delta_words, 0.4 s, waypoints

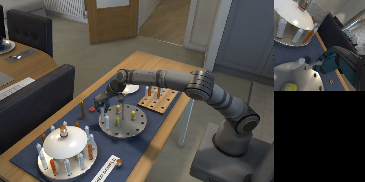R -134 680 769, 0 100 0, -100 0 4, 5, tips 13 26 105, 13 51 105, 5 37 53. Base. Camera 1607, 2 59 81, 100 -4 0

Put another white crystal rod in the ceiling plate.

R left 1 down 4 near 1 close 5t500505498i500496499m500500500 B500500500
